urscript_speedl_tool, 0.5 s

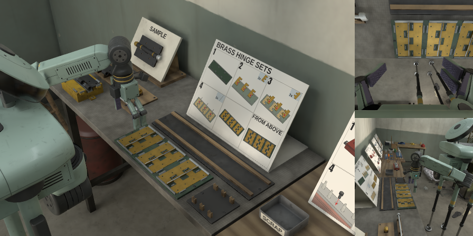R -202 887 1235, 0 100 0, 61 0 -80, 120. Camera 1025, -3 59 81, 100 5 0

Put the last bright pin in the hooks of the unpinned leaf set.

halt
